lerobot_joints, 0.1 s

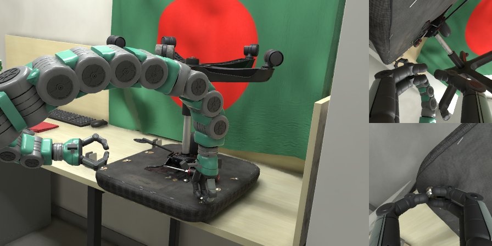R joints 22 20 7 12 -8 24 -77, 656 -590 72, 0 0 -100, 72 70 0, 3, tips 0 -12 128, 12 10 130, -12 5 129. L joints -9 17 -29 29 5 -30 -101, 681 -235 152, 58 -82 1, 58 42 70, 11, tips 0 15 130, 12 -13 131, -12 -14 131. Camera -406 -931 591, 90 36 -25, 39 -92 7
{"right_j1.pos": 22.2, "right_j2.pos": 19.8, "right_j3.pos": 7.2, "right_j4.pos": 11.7, "right_j5.pos": -7.6, "right_j6.pos": 24.3, "right_j7.pos": -76.7, "right_grip.pos": 2, "right_thumb_x.pos": 0.0, "right_thumb_y.pos": -12.3, "right_thumb_z.pos": 128.1, "right_index_x.pos": 11.5, "right_index_y.pos": 10.1, "right_index_z.pos": 130.4, "right_middle_x.pos": -11.5, "right_middle_y.pos": 5.5, "right_middle_z.pos": 128.7, "left_j1.pos": -9.1, "left_j2.pos": 16.7, "left_j3.pos": -29.5, "left_j4.pos": 29.4, "left_j5.pos": 5.5, "left_j6.pos": -30.3, "left_j7.pos": -100.7, "left_grip.pos": 9, "left_thumb_x.pos": 0.0, "left_thumb_y.pos": 14.7, "left_thumb_z.pos": 129.7, "left_index_x.pos": 11.5, "left_index_y.pos": -13.3, "left_index_z.pos": 130.5, "left_middle_x.pos": -11.5, "left_middle_y.pos": -13.5, "left_middle_z.pos": 131.0}

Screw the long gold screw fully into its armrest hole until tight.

{"right_j1.pos": 20.9, "right_j2.pos": 19.7, "right_j3.pos": 8.4, "right_j4.pos": 11.7, "right_j5.pos": -8.8, "right_j6.pos": 24.3, "right_j7.pos": -46.0, "right_grip.pos": 0, "right_thumb_x.pos": 0.0, "right_thumb_y.pos": -3.0, "right_thumb_z.pos": 123.0, "right_index_x.pos": 11.5, "right_index_y.pos": -0.1, "right_index_z.pos": 125.6, "right_middle_x.pos": -11.5, "right_middle_y.pos": 0.1, "right_middle_z.pos": 126.0, "left_j1.pos": -9.1, "left_j2.pos": 16.7, "left_j3.pos": -29.5, "left_j4.pos": 29.4, "left_j5.pos": 5.5, "left_j6.pos": -30.3, "left_j7.pos": -100.7, "left_grip.pos": 9, "left_thumb_x.pos": 0.0, "left_thumb_y.pos": 14.8, "left_thumb_z.pos": 129.7, "left_index_x.pos": 11.5, "left_index_y.pos": -13.6, "left_index_z.pos": 130.7, "left_middle_x.pos": -11.5, "left_middle_y.pos": -13.6, "left_middle_z.pos": 130.9}
